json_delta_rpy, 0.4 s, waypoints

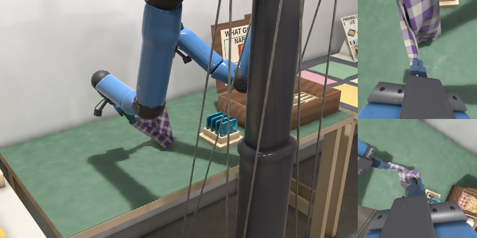R 493 -38 1105, 40 0 -92, 54 -81 23, 2. L 500 98 951, 2 -53 -85, -97 19 -14, 2. Base. Camera -880 863 1678, 74 -53 -42, -59 -81 -1

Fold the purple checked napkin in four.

{"right": {"position": {"x": 32.2, "y": 5.1, "z": 35.4}, "rotation": {"roll": 5.1, "pitch": -1.5, "yaw": -10.7}, "grip": 0.03}, "left": {"position": {"x": 26.4, "y": 7.8, "z": 37.9}, "rotation": {"roll": -2.3, "pitch": 3.1, "yaw": 8.5}, "grip": 0.04}, "base": {"forward": 0.0, "left": 0.3, "turn_left": 0.0}}
